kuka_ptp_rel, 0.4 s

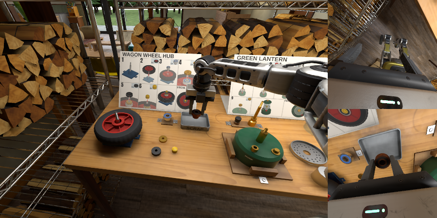R joints 85 54 -91 75 -92 84 -127, 514 -368 85, 0 0 -100, -52 -85 0, 41. L joints 1 132 31 132 -39 81 -130, 257 224 311, 0 0 -100, 0 -100 0, 110. Torso joints 407. Base. Head -24 37. Camera 120 -35 474, 73 -32 -60, -40 -91 0

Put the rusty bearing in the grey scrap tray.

R: PTP_REL {A1 -4.31, A2 -1.16, A3 -0.77, A4 -1.98, A5 -1.19, A6 -4.80, A7 -0.57}
R: GRIP(31.0)
